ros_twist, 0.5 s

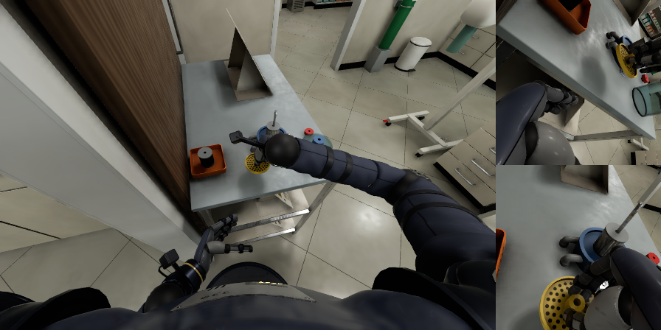R 481 -56 88, 6 24 -97, 97 -25 0, 14, tips 15 31 124, 21 60 125, 3 60 125, -13 54 122, -28 56 109. L 260 10 55, 28 -95 -17, -84 -33 43, 96, tips 15 12 123, 21 -106 124, 4 -106 125, -13 -107 122, -28 -104 102. Camera 122 -4 573, 57 -3 -82, -6 -100 0

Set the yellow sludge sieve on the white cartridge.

right_twist: {linear: {x: 0.128, y: -0.064, z: 0.180}, angular: {x: -0.03, y: -0.01, z: -0.19}}
right_gripper: {position: 0.000}
right_thumb: {thumb_x: 0.000, thumb_y: 0.000, thumb_z: 0.000}
right_index: {index_x: 0.001, index_y: 0.002, index_z: 0.001}
right_middle: {middle_x: 0.001, middle_y: 0.001, middle_z: 0.002}
right_ring: {ring_x: 0.000, ring_y: 0.000, ring_z: 0.000}
right_little: {little_x: 0.000, little_y: 0.000, little_z: 0.000}
left_twist: {linear: {x: 0.000, y: 0.000, z: 0.000}, angular: {x: 0.00, y: 0.00, z: 0.00}}
left_gripper: {position: 0.096}
left_thumb: {thumb_x: 0.000, thumb_y: 0.000, thumb_z: 0.000}
left_index: {index_x: 0.000, index_y: 0.000, index_z: 0.000}
left_middle: {middle_x: 0.000, middle_y: 0.000, middle_z: 0.000}
left_ring: {ring_x: 0.000, ring_y: 0.000, ring_z: 0.000}
left_little: {little_x: 0.000, little_y: 0.000, little_z: 0.000}
